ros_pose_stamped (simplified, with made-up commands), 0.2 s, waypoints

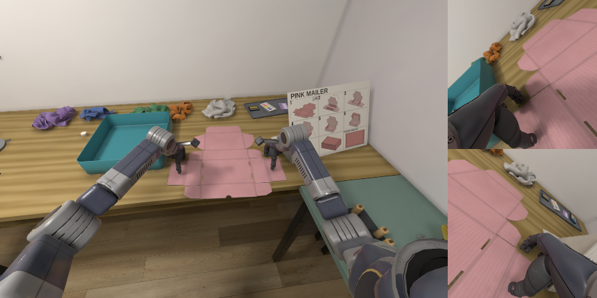R 613 -311 18, -8 2 -100, 99 -12 -8, 71, tips 15 3 124, 24 89 126, 6 89 125, -10 40 66, -22 39 60. L 664 72 18, -9 1 -100, -99 13 9, 72, tips 15 -2 124, 24 -89 126, 6 -90 125, -10 -40 66, -22 -39 60. Base. Head -10 43. Camera 112 -15 602, 71 -13 -69, -18 -98 0
right_pose: {position: {x: 0.6129, y: -0.3106, z: 0.0177}, orientation: {x: -0.749, y: -0.661, z: 0.025, w: 0.034}}
right_gripper: {position: 0.0711}
right_thumb: {thumb_x: 0.0151, thumb_y: 0.0029, thumb_z: 0.1242}
right_index: {index_x: 0.0237, index_y: 0.0888, index_z: 0.1256}
right_middle: {middle_x: 0.0062, middle_y: 0.0891, middle_z: 0.1249}
right_ring: {ring_x: -0.0098, ring_y: 0.0400, ring_z: 0.0661}
right_little: {little_x: -0.0216, little_y: 0.0393, little_z: 0.0596}
left_pose: {position: {x: 0.6641, y: 0.0719, z: 0.0180}, orientation: {x: 0.658, y: -0.752, z: -0.034, w: 0.029}}
left_gripper: {position: 0.0722}
left_thumb: {thumb_x: 0.0152, thumb_y: -0.0024, thumb_z: 0.1240}
left_index: {index_x: 0.0236, index_y: -0.0891, index_z: 0.1255}
left_middle: {middle_x: 0.0062, middle_y: -0.0900, middle_z: 0.1250}
left_ring: {ring_x: -0.0098, ring_y: -0.0403, ring_z: 0.0660}
left_little: {little_x: -0.0217, little_y: -0.0386, little_z: 0.0595}
base: {forward: 0.0000, left: 0.0000, turn_left: 0.000}
head: {pan: -0.181, tilt: 0.758}

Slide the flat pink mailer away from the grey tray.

right_pose: {position: {x: 0.6086, y: -0.3119, z: 0.0157}, orientation: {x: -0.749, y: -0.660, z: 0.032, w: 0.041}}
right_gripper: {position: 0.0738}
right_thumb: {thumb_x: 0.0153, thumb_y: 0.0025, thumb_z: 0.1241}
right_index: {index_x: 0.0244, index_y: 0.0913, index_z: 0.1255}
right_middle: {middle_x: 0.0070, middle_y: 0.0913, middle_z: 0.1258}
right_ring: {ring_x: -0.0098, ring_y: 0.0401, ring_z: 0.0656}
right_little: {little_x: -0.0214, little_y: 0.0393, little_z: 0.0596}
left_pose: {position: {x: 0.6602, y: 0.0726, z: 0.0160}, orientation: {x: 0.658, y: -0.751, z: -0.041, w: 0.034}}
left_gripper: {position: 0.0740}
left_thumb: {thumb_x: 0.0153, thumb_y: -0.0025, thumb_z: 0.1241}
left_index: {index_x: 0.0235, index_y: -0.0915, index_z: 0.1255}
left_middle: {middle_x: 0.0069, middle_y: -0.0908, middle_z: 0.1257}
left_ring: {ring_x: -0.0098, ring_y: -0.0404, ring_z: 0.0661}
left_little: {little_x: -0.0215, little_y: -0.0386, little_z: 0.0596}
base: {forward: -0.0001, left: -0.0001, turn_left: 0.000}
head: {pan: -0.182, tilt: 0.758}
